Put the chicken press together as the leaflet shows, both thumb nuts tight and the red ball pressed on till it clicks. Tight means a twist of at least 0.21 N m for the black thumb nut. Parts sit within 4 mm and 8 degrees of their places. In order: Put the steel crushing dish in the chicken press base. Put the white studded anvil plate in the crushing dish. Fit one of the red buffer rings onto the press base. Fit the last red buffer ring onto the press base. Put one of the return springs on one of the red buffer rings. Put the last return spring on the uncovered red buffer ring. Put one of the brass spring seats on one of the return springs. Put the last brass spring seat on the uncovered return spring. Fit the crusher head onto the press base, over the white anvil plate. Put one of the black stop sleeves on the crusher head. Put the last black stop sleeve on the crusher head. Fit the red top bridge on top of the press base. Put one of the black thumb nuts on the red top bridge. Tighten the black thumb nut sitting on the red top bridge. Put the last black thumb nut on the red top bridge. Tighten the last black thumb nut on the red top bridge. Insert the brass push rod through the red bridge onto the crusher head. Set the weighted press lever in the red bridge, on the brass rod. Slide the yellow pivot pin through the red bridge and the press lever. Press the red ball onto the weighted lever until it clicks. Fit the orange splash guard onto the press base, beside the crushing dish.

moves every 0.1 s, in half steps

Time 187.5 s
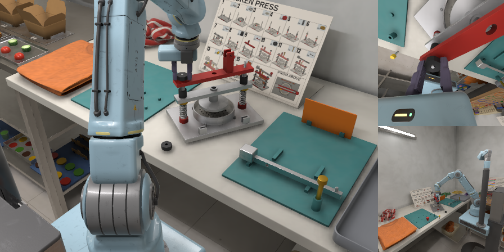C536 R494641503499600503600501495029e468551436

R502500496500532500500
R503500499
hold
hold
R502500501500504500514
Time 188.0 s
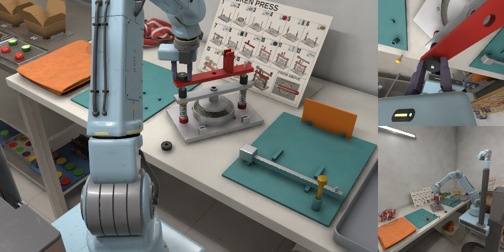C536 R494641503499600503599501487030e467551436

R502500501500502500510
R502500501500502500500
hold
hold
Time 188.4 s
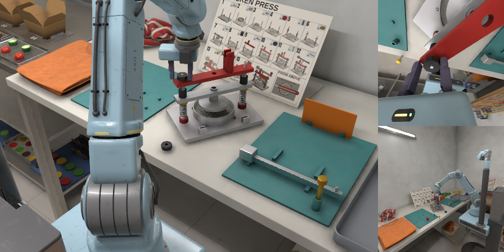C536 R495641503499600503599501485040e467551436

hold
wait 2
R503490499
R505478498
R503462499500498500500
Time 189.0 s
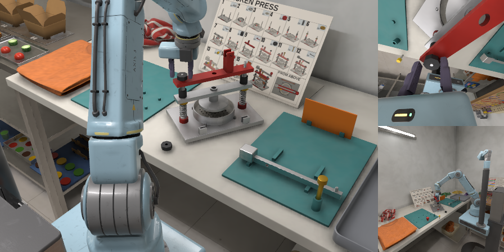C536 R495639503499600503599501485040e467550435

R500452500500494500500
R495464496500482500500
R493482490498468499500
R487494485498450499500
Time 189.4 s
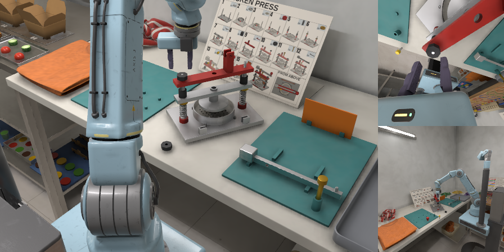C536 R494632502499600502600501499040e467548431

R483500479500434500500
R482502476499426502500
R482502476497420501500
R481502475498418499500
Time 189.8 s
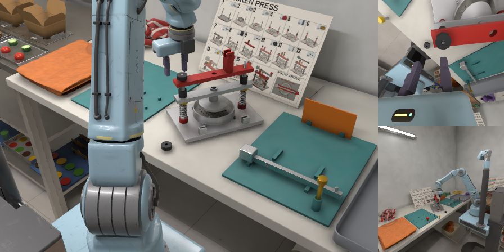C536 R491632497499600501585501552040e469545426

R481504475500420500500
R482510476500420500500
R482518478500418500500
R481528475500418500500
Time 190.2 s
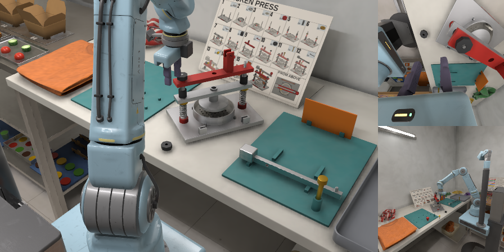C536 R487634491499600501539499592040e471543422

R481538475500420500500
R481550475500420500500
R481560475500418500500
R481564475500420500500e522510515
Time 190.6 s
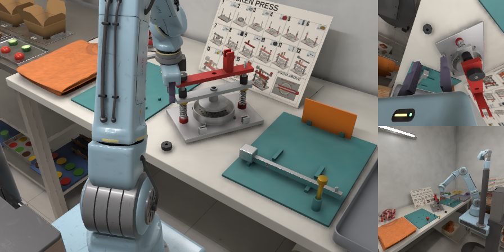C536 R482645486499600501479499598040e473543423

R481568475500420500500
R482576476501420498500
R481584475500422500500
R482586478502426501500
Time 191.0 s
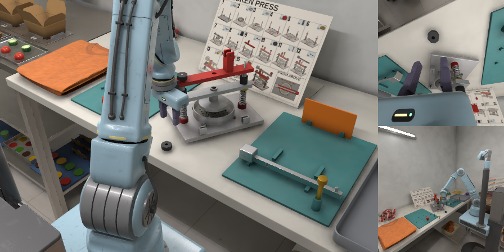C536 R478662481499600501426499567040e478548429

R486574482502438501500
R489552486500458500500
R493530490500474500500
R497512496
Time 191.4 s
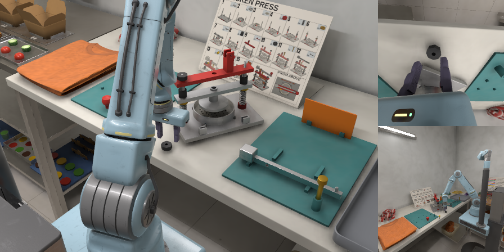C536 R476674478499600501408499539040e481553437

R501504498500498500500
hold
R500500500
hold
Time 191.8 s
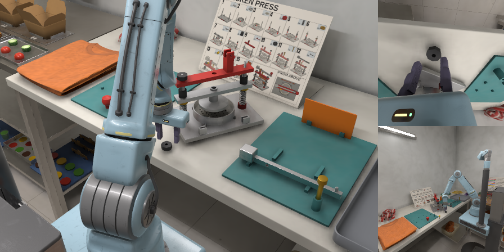C536 R476675478499600501407499536040e481553437

hold
hold
R494508499499504497500
R489516499499508497500
R491524500498506499500
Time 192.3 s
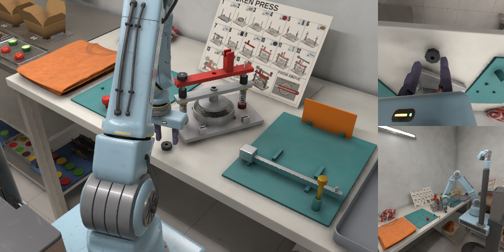C536 R474677478500600501408500539040e479554439

R498528499498504499500
R503522499
R506512496
hold
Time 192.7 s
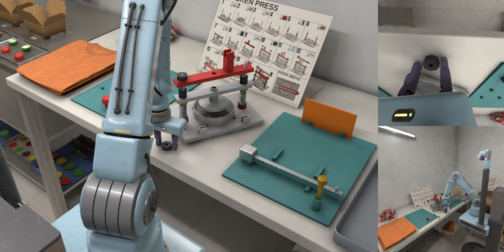C536 R474681477500600500409500540040e479557442

R503502499
R500502500500500500460
R500500500
hold
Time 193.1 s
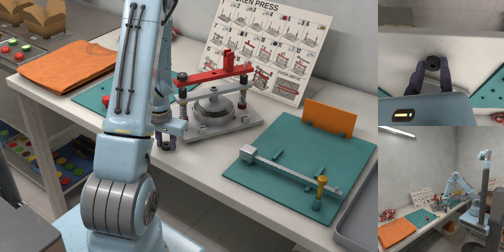C536 R475682477500600500409500541031e479557443

hold
hold
hold
R500486500
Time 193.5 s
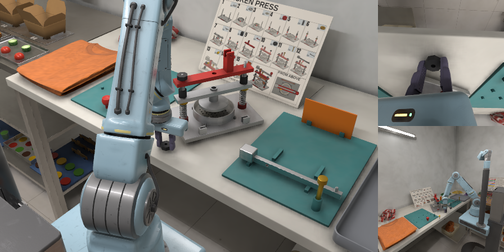C536 R475681477500600500409500541029e479557442

R502470501500498500500
R507448503500492500500
R513428510500484500500
R525408518500472500500
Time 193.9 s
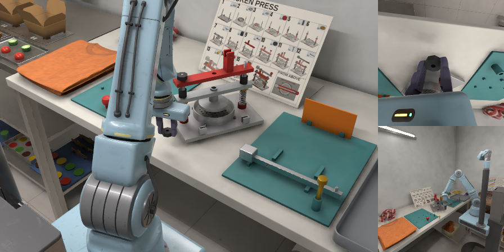C536 R477668479501600500405501532029e480551434

R535396525500462500500
R546396530499452502500
R552396535499442502500
R557404540499436502500
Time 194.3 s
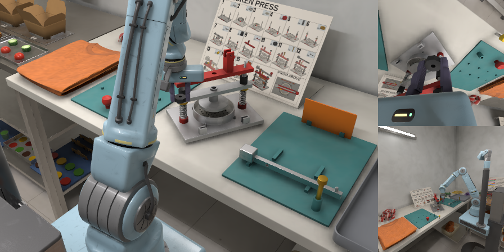C536 R487644485500600500400500493029e485545421

R560410541500432500500
R564428543500430500500
R567442547499424502500
R569452550499422502500
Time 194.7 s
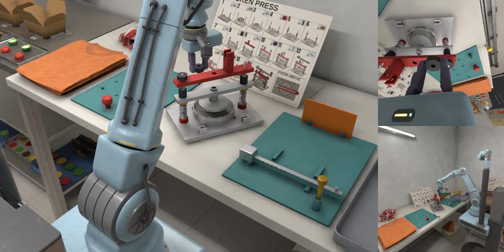C536 R499630494500600500414500448029e492546420

R572456549500420500500e558532523
R567462545500424500500e560536523
R569464546500424500500
R567476547500426500500
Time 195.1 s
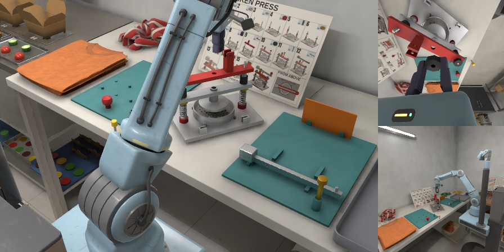C536 R517620505500600500464500407029e504553425

R567490547500424500500
R564504543499428502500
R549514536500442500500
R536530528500456500500
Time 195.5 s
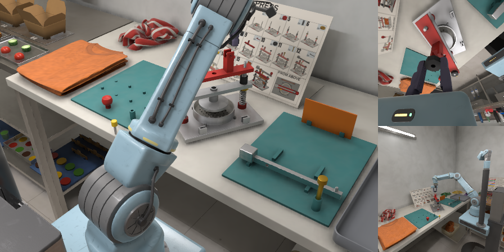C536 R528620513500600500508500400029e512563433

R524552515500472500500
R512556508500486500500
R504544502
R499530502
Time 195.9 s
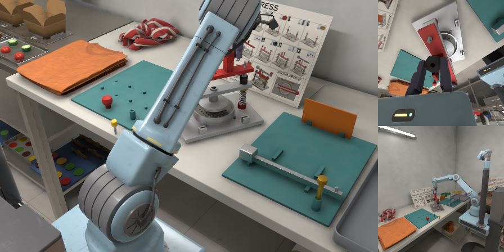C536 R531632515500600500522500402029e516569436

hold
hold
R500500500
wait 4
R511498505
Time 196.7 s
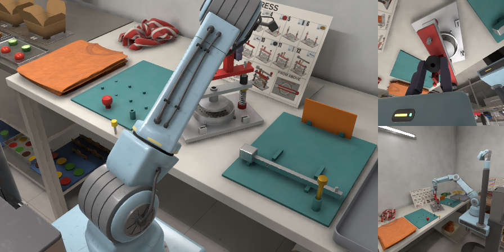C536 R531632515500600500522500402029e516569436

R521498508
R520500509501508498500
R512498512501520494500
R502498514501538487500
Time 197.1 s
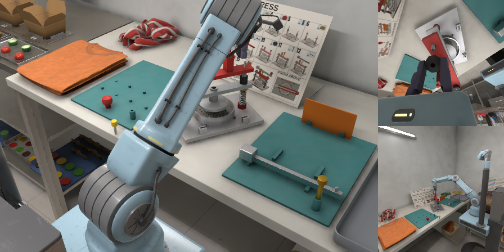C536 R535632517502600500514500401029e516571438

R498502514500552485500
R496500514500558485500
R496500514499560484500
R494500513495560482500
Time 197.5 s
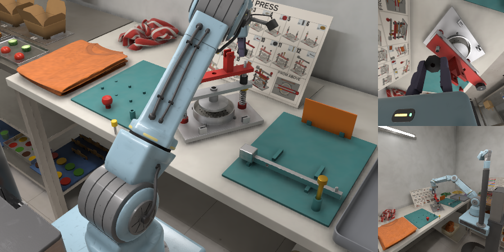C536 R535632520512599497472500404029e510571443

R491502514492562483500
R493502514492560485500
R494502513492560485500e476540546
R492500512491558487500
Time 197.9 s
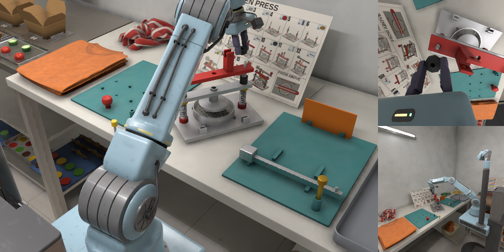C536 R533632523519597483431501427029e503577453

R491500509489554490500
R492502507492540494500
R496502505494524495500
R499500502496510498500
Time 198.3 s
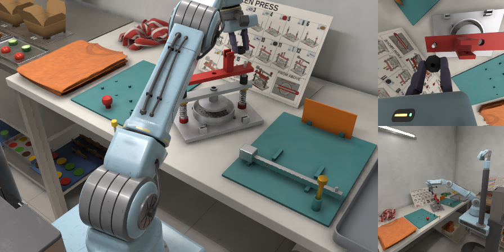C536 R532633525517595472413502451029e499587461

hold
hold
hold
hold
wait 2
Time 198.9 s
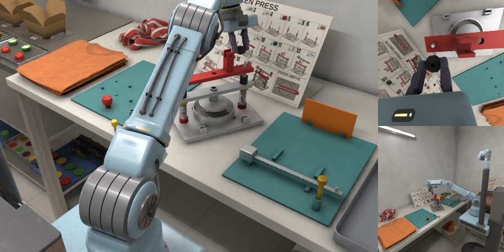C536 R531633525517594471412501453029e499588462

R508504484498502499500
R514508469
R515510467
R511514476
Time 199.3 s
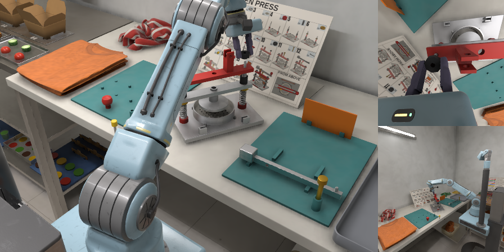C536 R534635519517594470411501454029e502583458

R505518489498498499500
R502514496
R500514500500500500500
R500514500
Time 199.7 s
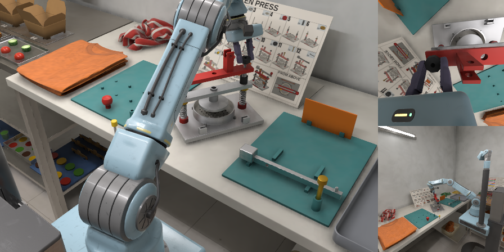C536 R535638519517594470412501453029e503582456

R500514500
R500512500
hold
hold
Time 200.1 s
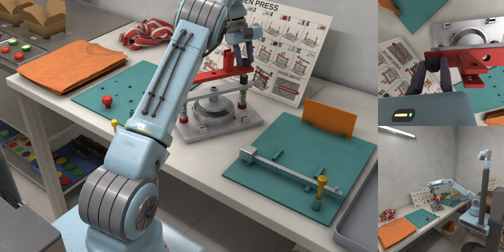C536 R535639519517594470412501453029e503582457

R498504499500500500514
R498504499500500500512
hold
hold
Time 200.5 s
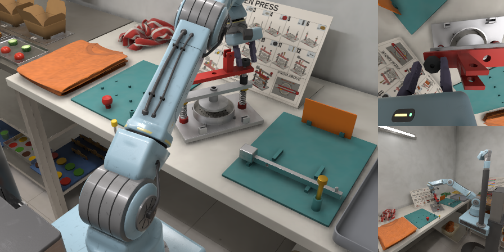C536 R534640519517594470412501453041e503582456

R500498500504500502500
R500498500513500506500
R499500497523500513500
R495500497535500519500
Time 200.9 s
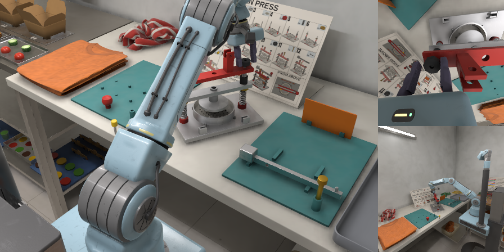C536 R534640519511598482412501453041e506578452

R494496499537500520500
R494494499530500516500
R498498499519484511500
R503500495506458505500e524496478
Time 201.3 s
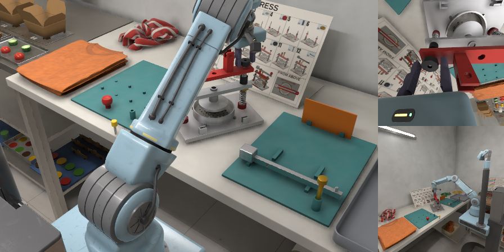C536 R533639518501600501416501445041e513571441

R508500493502434501500
R511500490500418500500
R513500491498412499500
R514500493498406499500
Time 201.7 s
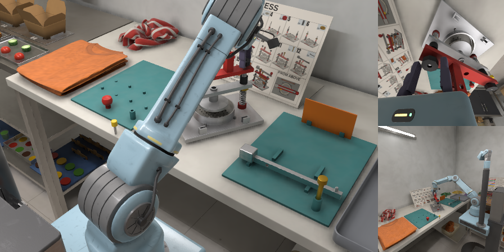C536 R535639516501600501457501410041e517572438

R515500496499406502500
R516500499499406502500
R515500500500414500500
R512500503500426500500
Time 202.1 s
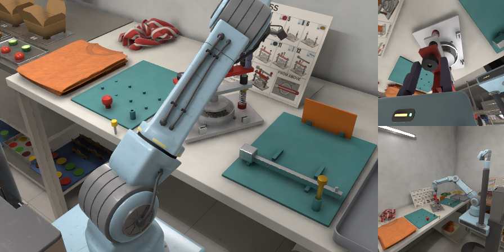C536 R539639516501600501532501405041e521574437

R506500505500450500500
R500502509498478499500
R497500507500494500460
R498500504
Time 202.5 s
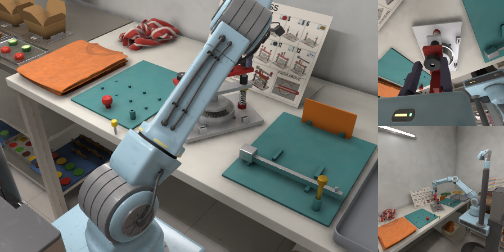C536 R539639517501600501547501412034e522576438

hold
hold
hold
hold
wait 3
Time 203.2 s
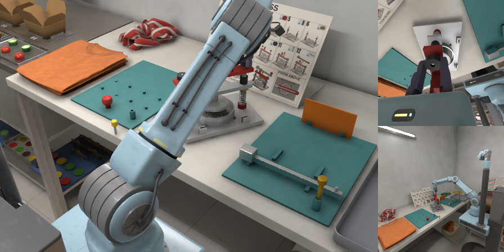C536 R539639518501600501547501412029e522576438

R500502500498506499500e504506500
R496502498500534500500
R492502498500566500500
R491502500500588500500
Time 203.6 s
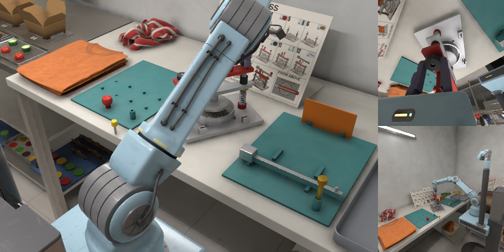C536 R538639517501600501515501401029e522575438

R490502502500596500500
R489502504500596500500
R490502507501600498500
R491502509501600498500
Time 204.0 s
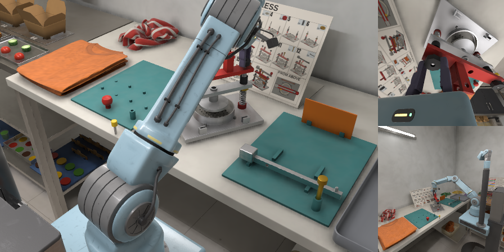C536 R535639518501600500444501417029e517573440

R495502511503602499500
R497502512503602499500e486500511
R500502513501602498500e487504514
R502502514501606498500
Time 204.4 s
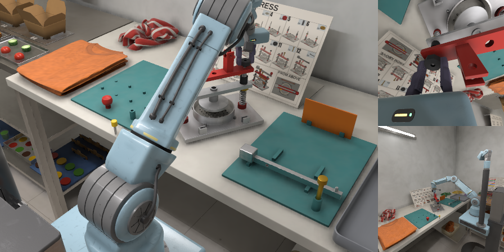C536 R534639521500600500402500481029e513573443

R505502513503604499500
R507502514501606498500
R512502512501608498500
R515502511501608498500
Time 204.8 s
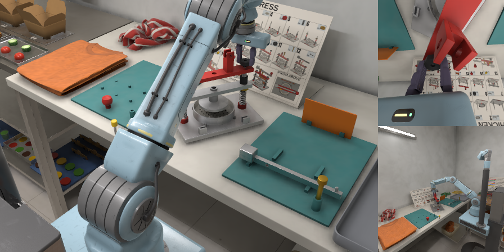C536 R535639523500600501413500550029e509574447

R516502508501610498500
R517502506502612496500
R519502502502612496500e493506510
R520502500501608498500
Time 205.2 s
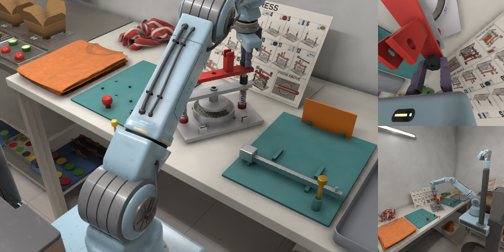C536 R538640525500600501490499600029e506576450

R520502496501610498500
R519502493501608498500
R518502491501608498500
R514502489501606498500
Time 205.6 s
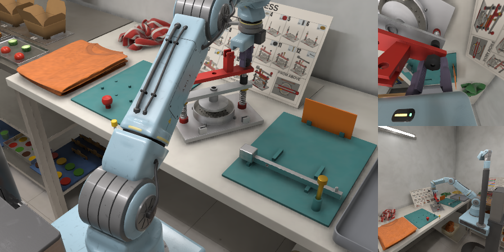C536 R540640524500600501566500575029e503576452

R513502486501606498500
R509502485501606498500
R508502484501604498500
R505502485501598498500
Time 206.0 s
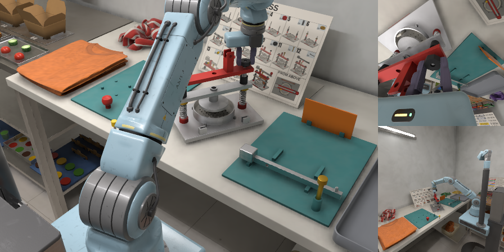C536 R541640521500600501600500505029e499574453

R502502486501586498500
R502502490501558498500
R503502495499524497500
hold
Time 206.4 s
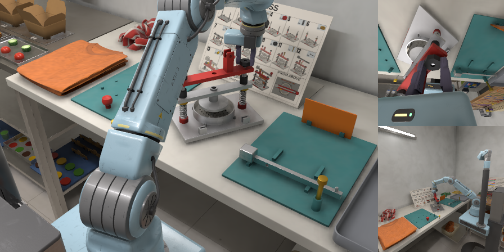C536 R541640520500600501595500470029e496573453

hold
R505502498499498497515
R505502498499498497512
hold
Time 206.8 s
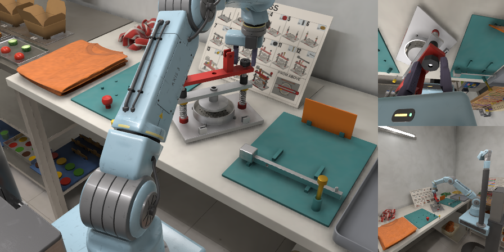C536 R542640519501600501596500471041e496573453

R498500499
R500500500500490500500
R506498505500458500500e520504494
R510498511500428500500
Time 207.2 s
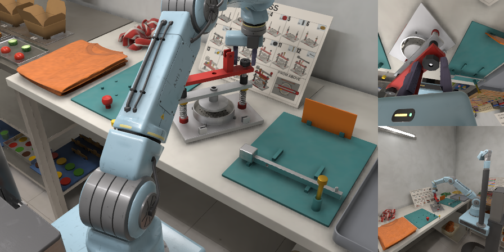C536 R542640520501600501600499492041e498573452

R509500513500408500500
R499500517498398499500
R494500517498396499500
R492500516497394501500
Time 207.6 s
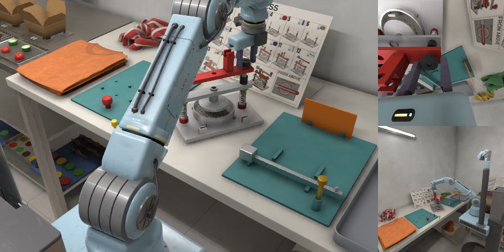C536 R542640524501600501577498564041e502576452

R490502513497394501500
R484502510500390500500
R482500509500388500500
R482498505498390499500
